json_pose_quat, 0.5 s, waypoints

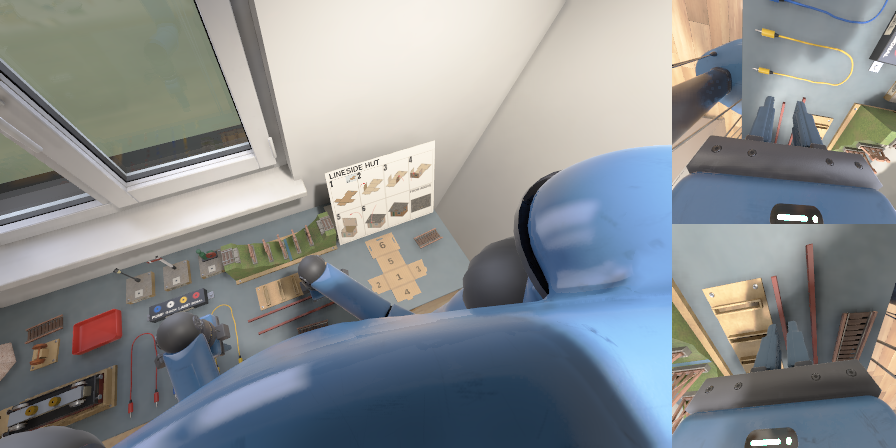R 323 -47 50, 0 0 -100, -100 -1 0, 14. L 260 241 152, 0 0 -100, 100 2 0, 28. Base. Camera 92 -23 919, 45 -18 -87, -36 -93 0
{"right": {"position": [0.323, -0.047, 0.050], "rotation": [0.001, 0.712, -0.702, 0.002], "gripper": 0.014}, "left": {"position": [0.260, 0.241, 0.152], "rotation": [0.002, 0.699, 0.715, -0.001], "gripper": 0.028}, "base": [0.000, 0.000, 0.000]}

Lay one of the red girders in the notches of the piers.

{"right": {"position": [0.324, -0.035, 0.023], "rotation": [0.000, 0.709, -0.705, 0.001]}, "left": {"position": [0.259, 0.241, 0.153]}}
